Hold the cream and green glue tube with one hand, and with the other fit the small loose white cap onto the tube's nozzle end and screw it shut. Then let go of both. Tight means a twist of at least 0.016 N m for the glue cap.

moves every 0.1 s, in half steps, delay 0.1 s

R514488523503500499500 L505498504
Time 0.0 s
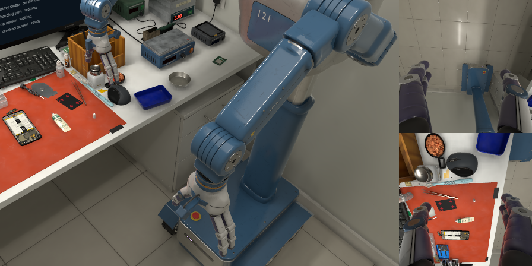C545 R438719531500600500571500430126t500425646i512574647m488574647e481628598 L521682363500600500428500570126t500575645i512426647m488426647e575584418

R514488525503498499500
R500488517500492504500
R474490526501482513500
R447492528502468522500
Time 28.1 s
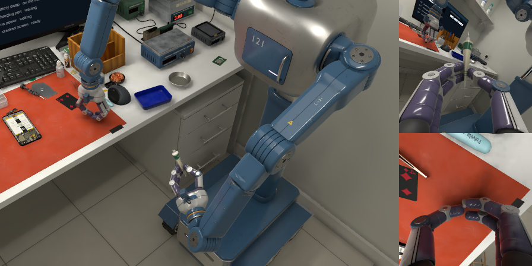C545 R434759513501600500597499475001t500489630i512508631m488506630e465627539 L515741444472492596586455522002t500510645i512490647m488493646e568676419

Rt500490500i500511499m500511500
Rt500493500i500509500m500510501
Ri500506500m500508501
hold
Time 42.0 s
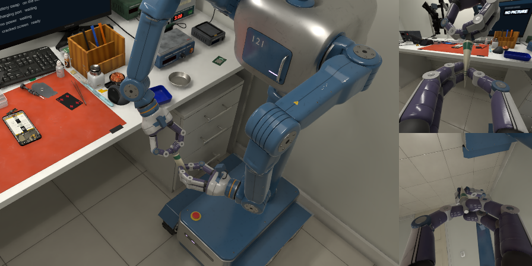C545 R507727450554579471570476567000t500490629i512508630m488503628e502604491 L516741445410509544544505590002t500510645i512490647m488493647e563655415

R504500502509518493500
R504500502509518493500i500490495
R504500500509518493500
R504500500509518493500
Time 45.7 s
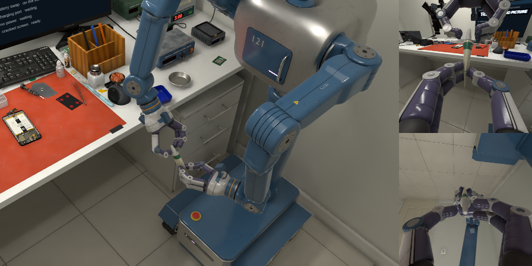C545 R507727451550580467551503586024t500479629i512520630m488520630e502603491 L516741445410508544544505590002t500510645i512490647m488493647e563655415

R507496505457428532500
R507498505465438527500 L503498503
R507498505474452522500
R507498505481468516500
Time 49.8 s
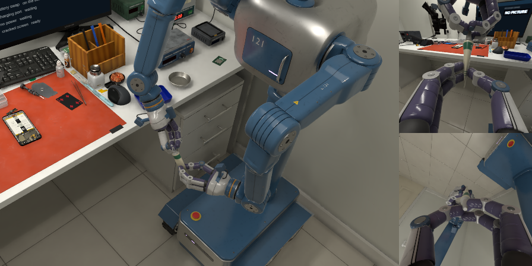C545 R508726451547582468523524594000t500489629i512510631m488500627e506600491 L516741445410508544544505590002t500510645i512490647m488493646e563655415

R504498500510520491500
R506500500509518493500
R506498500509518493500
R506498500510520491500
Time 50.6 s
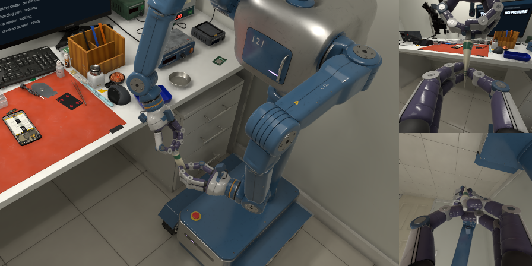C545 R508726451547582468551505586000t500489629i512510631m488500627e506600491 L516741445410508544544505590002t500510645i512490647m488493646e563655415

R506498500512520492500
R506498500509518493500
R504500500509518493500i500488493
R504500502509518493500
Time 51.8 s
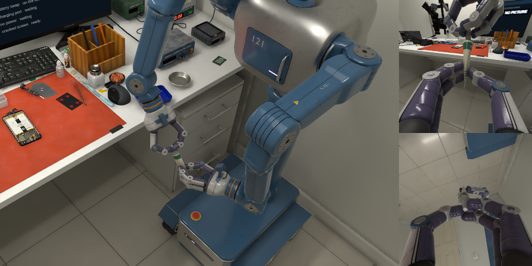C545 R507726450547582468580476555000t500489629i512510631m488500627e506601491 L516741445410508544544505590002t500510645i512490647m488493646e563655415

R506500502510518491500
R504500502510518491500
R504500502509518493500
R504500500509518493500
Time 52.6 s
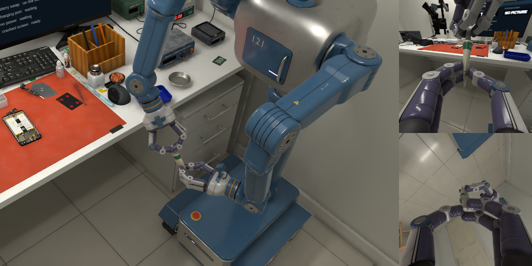C545 R507726450547582468588459525000t500489629i512510631m488500627e506601491 L516741445410508544544505590002t500510645i512489647m488493646e563655415

R505498504497494503500 L502496501i500514494m500511495
hold
hold
hold
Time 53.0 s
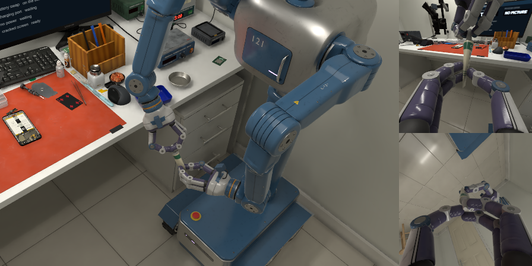C545 R507726450547582468588459524000t500489629i512510631m488500627e505601491 L516740444411508544544505589002t500510645i512489647m488492646e564655415

hold
R504500502503506497500
R504500502506512496500
R506498500506512496500
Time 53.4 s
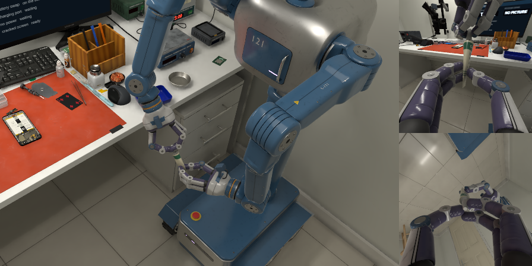C545 R507726450547582468588457520000t500489629i512510631m488500627e505601491 L516740444411508544544505590002t500510645i512489647m488492646e564655415

R506498500506512496500
R504500502507514494500
R505498504500500500500 L502496501
R506498502
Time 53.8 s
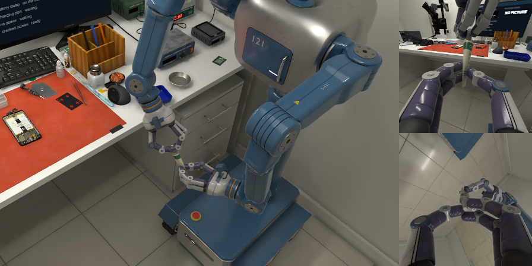C545 R507726450547582468588454511000t500489629i512510631m488500627e505601491 L516740444411508544544505589002t500510645i512489647m488492646e564655415

Rt500508496i500487492m500499499 L503498503
Lt500487494i500515493
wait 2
Rt500504498i500494497m500499500
Rt500499500i500501500m500501500
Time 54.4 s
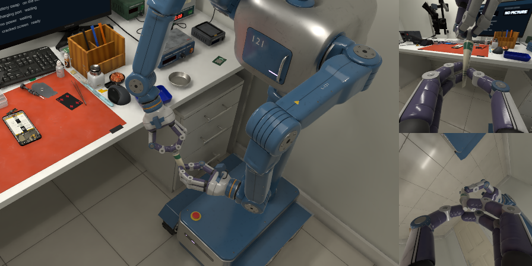C545 R507726450547583468588455514000t500489630i512510631m488500627e506601491 L516740444411509544544505589002t500510645i512489647m488492646e564654415

Rt500497500i500502500m500503500
Rt500495500i500505500m500505500
Rt500488501i500511500m500515501
Rt500481501i500516500m500526503
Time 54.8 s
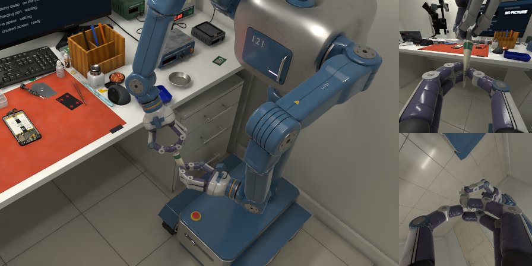C545 R507726450547583468588455514003t500487630i512512631m488502627e506601490 L516740444410508544544505590002t500510645i512490647m488492646e564654415

Rt500485500i500516499
Rt500491500m500516502
Ri500505499
Rm500504500
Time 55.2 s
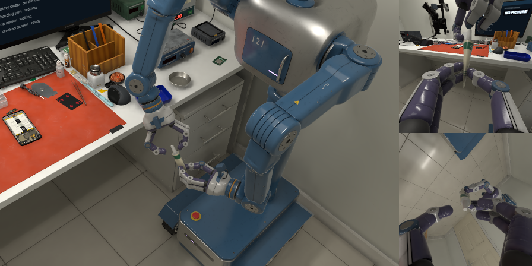C545 R507726450547583468588455514041t500470630i512528631m488526630e506601490 L516740444410508544544505590002t500510645i512490647m488492646e564654415

R502492505
R497484507t500500499
R487476510497496501500
R480470511496490505500
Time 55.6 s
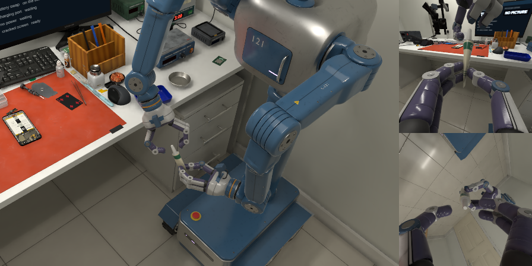C545 R506724450547583468588455514044t500469630i512530630m488530630e505599492 L516740444410508544544505590002t500510645i512490647m488492646e564654415

R471478501494482509500 L496498500504502495500
R467496486493474512500 L487498495510504491500
R466508478492468514500 L479498489519506484500
R472512478492466514500 L473498487526508478500
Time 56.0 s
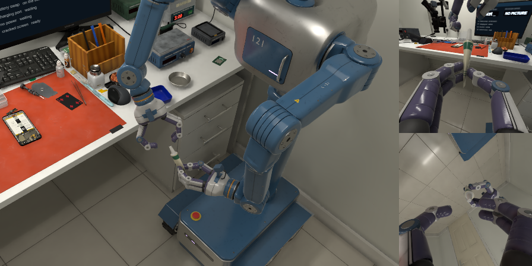C545 R499721450546584471588461527044t500469629i512530630m488530630e502598496 L514740444411510545546500589002t500510645i512490647m488492646e563653415

R475512481490466513500 L471498486532508474500
R477510482490466513500 L472498489535506471500
R477510482490464513500 L472496489537504468500
R479510483488464513500 L472496489537502468500
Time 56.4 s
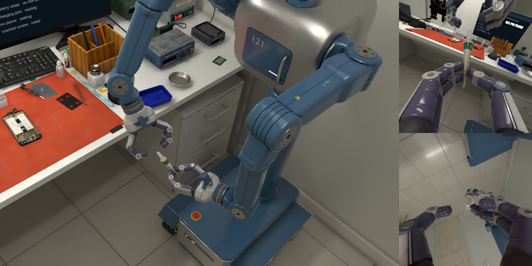C545 R492724446544587477581472552044t500469629i512530630m488530630e500603493 L508740440416514553548471583002t500510645i512490647m488492646e563650415

R478510485489466511500 L474498489537502468500
R478510485489466511500 L476498490538502466500
R480510485489464511500 L477498488538500466500
R480508485489464511500 L476496490536500465500
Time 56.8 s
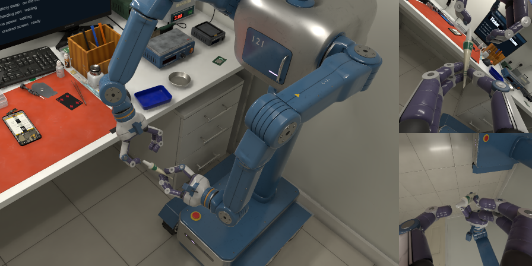C545 R487726442543589482566483573044t500469629i512530630m488530630e499608491 L502741438422519559538438569002t500510645i512490647m488492646e562649416

R480508485490466509500 L476498490534498464500
R481508484490464509500 L476496490535498462500
R480508485490464509500 L478498491534498464500
R478510485491464507500 L476496490533498462500
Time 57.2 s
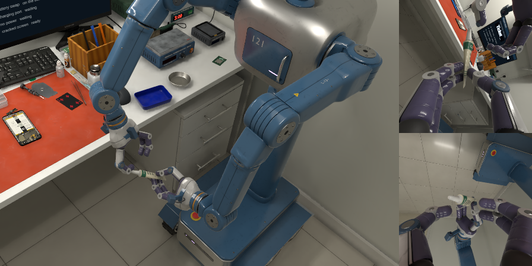C545 R481729438541590487544493590044t500469629i512530630m488530630e497613489 L496741435427523565517415549002t500510645i512490647m488492646e562649417

R479510483491464507500 L476496490533498462500
R479510483491464507500 L473496491531498461500
R476512484493464508500 L473496491528500462500
R476514484493464506500 L476494490525500465500
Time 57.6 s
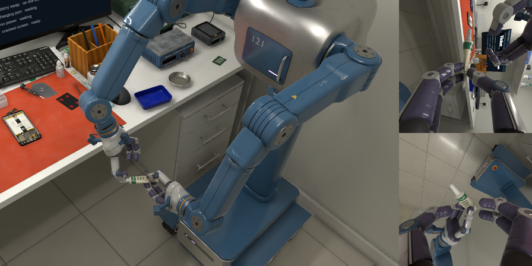C545 R476731434539592492517501598044t500469629i512530630m488530630e495621486 L490741432434527570490404527002t500510645i512490647m488492646e561652418

R486526488494464504500 L478494491519498469500
R498542495495464502500 L481494494515500474500
R510548502496472500500 L487496499513500479500
R519544506497486501500 L497498503510500485500
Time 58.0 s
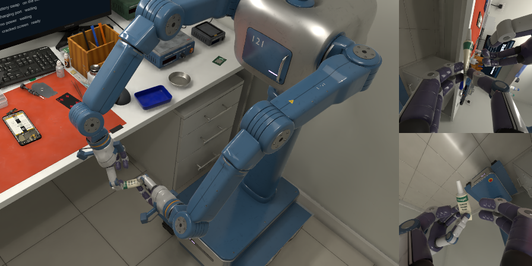C545 R471738430538593499490505599044t500469629i512530630m488530630e494633484 L484741429441530575467406512002t500510645i512490647m488492646e561658419

R524538510 L502496505506502491500
R524530514
R522520515
R521514517 L516498515503498497500
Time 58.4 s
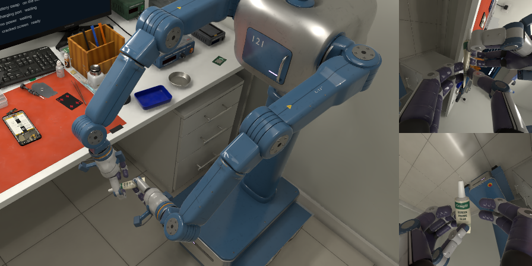C545 R472746429536593499483507598044t500469629i512530630m488530630e494640483 L482741428444532577461408509002t500510645i512490647m488492646e562662419

R518508518 L517500516
hold
hold
L517500516
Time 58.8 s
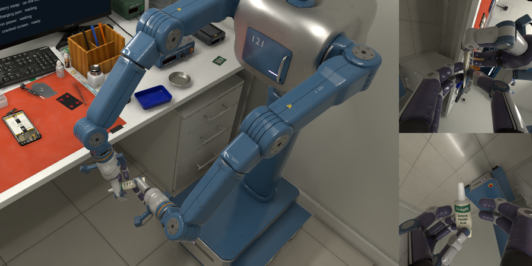C545 R473747428536593499484508598044t500469629i512530630m488530630e494641483 L482741428444531576460409508002t500510645i512490647m488492646e562662419

hold
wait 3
R521506522513498499500t500506500i500495500m500495500 L517500516
R523506522521496502500
R524506525517496500500i500495500m500495500
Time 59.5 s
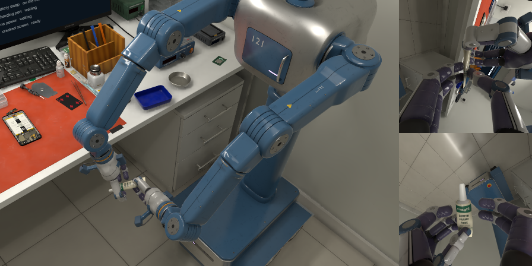C545 R472747428535594503483503598040t500471629i512528630m488528630e495642482 L482741428444531576460409508002t500510645i512490647m488492646e562661419

Rt500503500i500495500m500495500
R526510532t500502500i500495500m500495500 L516498515503502497500
R526510532t500502500i500495500m500495500
Rt500503500i500495500m500495500 L517500516
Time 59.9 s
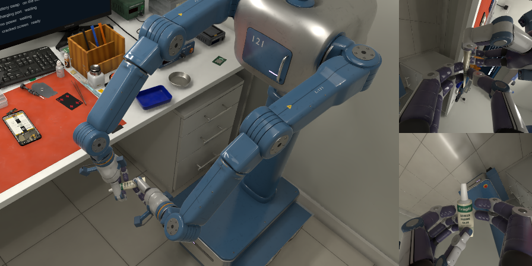C545 R472747428533594507482499598030t500475630i512522630m488522630e496644481 L482741428444531577460409508002t500510645i512490647m488492646e562662419

Rt500503500i500495500m500495500 L517500516
Rt500504500i500495500m500495500
Rt500504500i500495500m500501500
Rt500500499i500499500m500499499
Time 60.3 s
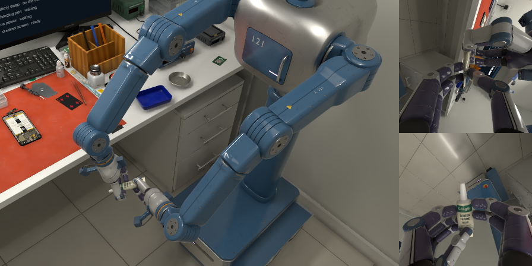C545 R472747428533594507482500598023t500478630i512517631m488518631e496644481 L482741428444531577460409508002t500510645i512490647m488492646e562662419

Rt500501498i500499499m500497499
Rt500503497i500497498m500495498
Rt500504498
Rt500505498i500496498m500495498
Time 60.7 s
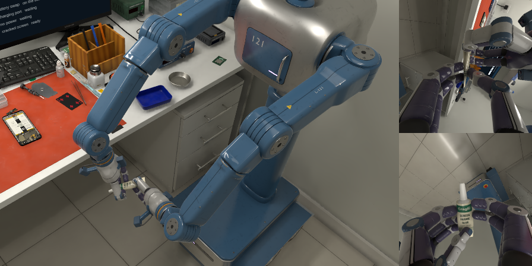C545 R472747428533594507482500598022t500478629i512516630m488518630e496644481 L482741428444531577460409509002t500510645i512490647m488492646e562662419

Rt500505499
hold
hold
Lt500494498i500508497m500506498
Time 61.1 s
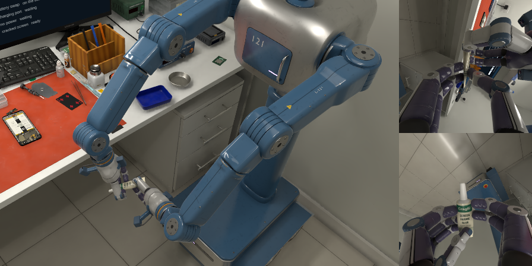C545 R472747428533594507482500598021t500479629i512516630m488518630e496644481 L482741428444531577460409509002t500510645i512490647m488492646e562662419

Lt500501500i500501500m500501500
Lt500502500i500498500m500498500
Lt500504500i500496500m500496500
Lt500510500i500490500m500487500
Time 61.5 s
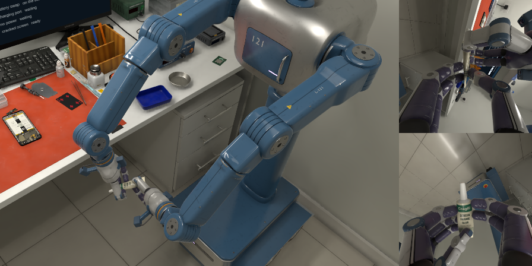C545 R472747428533594507482500598021t500479629i512516630m488518630e496644481 L482741428444531577461409509006t500512645i512488647m488491647e562662419

Lt500514500i500486499m500484500
Lt500510500i500490499m500488500
Li500495500m500494500
Lt500501500
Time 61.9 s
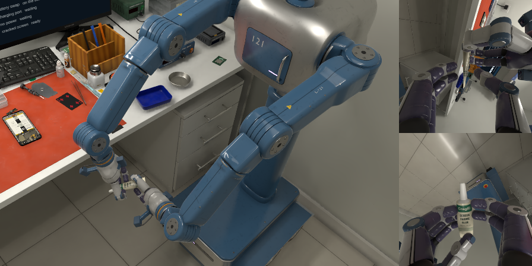C545 R472747428533594507482500598021t500479630i512516630m488518630e496644481 L482741428444531577460409508031t500525645i512476646m488477647e562662419

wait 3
L521498511
L526494504
R519510538 L533490494
R505512552504500495500 L538488485
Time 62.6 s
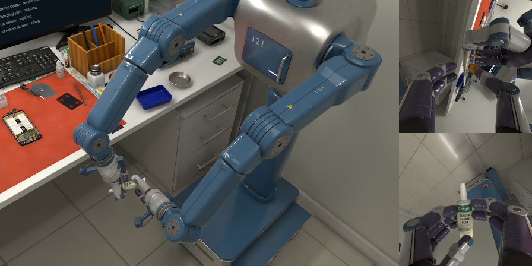C545 R472747428533594507482500598021t500479630i512516630m488518630e496644481 L482740427444531577461409509032t500525645i512475647m488476647e562661419

R490498561503502499500 L542488482
R475476566503506503500 L542488482503498497500
R463454569503512508500 L540488486
R456440571503518510500 L536490491
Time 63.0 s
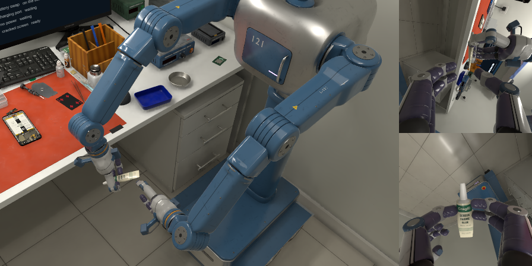C545 R466745435531595505484500599021t500479630i512516630m488518630e492638484 L487737420444531576461408508032t500525645i512475647m488476647e565658414

R454440576504522510500 L532494496
R447448582506526511500 L526496500
R440462584506528511500 L521498506
R432476582505530513500
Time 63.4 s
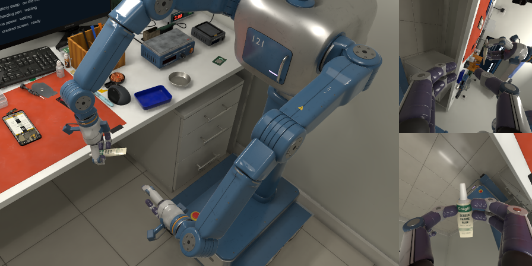C545 R454733450524597503500497600021t500479630i512516630m488518630e487620494 L491736415443531576461408508032t500525645i512475647m488476647e567657412

R429488584507530514500 L514500514
R428496587508532516500
R428498587508532516500
R429498590507534516500
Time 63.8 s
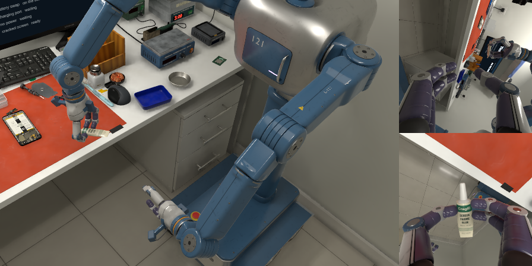C545 R438730467515599502523495597021t500479630i512516630m488518630e479615508 L492735415444531577460409508032t500525645i512475647m488476647e567656412

R428500592507534516500
R429508590507532516500
R431522589507532516500
R436538582507530516500
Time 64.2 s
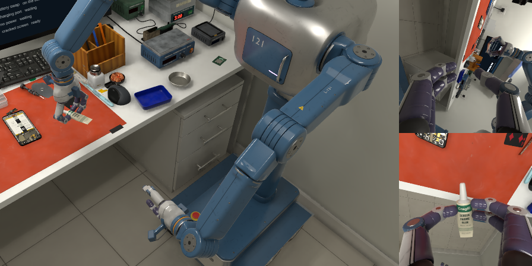C545 R423731485506600503546495589021t500479630i512516630m488518630e473617521 L492735415444531577460409508032t500525645i512475647m488476647e567656412

R438552578507528516500
R441560575505526515500
R454564565504522512500
R467566549504518510500
